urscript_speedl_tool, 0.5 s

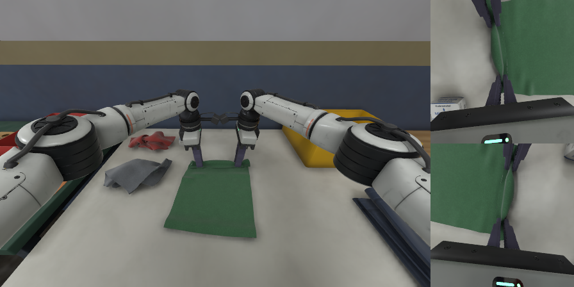R 89 431 476, -9 100 3, -2 -3 100, 9. L -62 431 473, 9 99 4, 1 4 -100, 8. Base. Head 0 36. Camera 450, 0 58 81, 100 0 0

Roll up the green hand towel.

speedl(in_tool([0.005, -0.021, -0.039, -0.54, -0.01, -0.01]), a=5) # right
rq_move(245) # right
speedl(in_tool([0.002, 0.016, -0.039, 0.53, -0.01, 0.08]), a=5) # left
rq_move(247) # left
set_base([0.000, 0.000, 0.000])
set_head([0.00, 0.00])
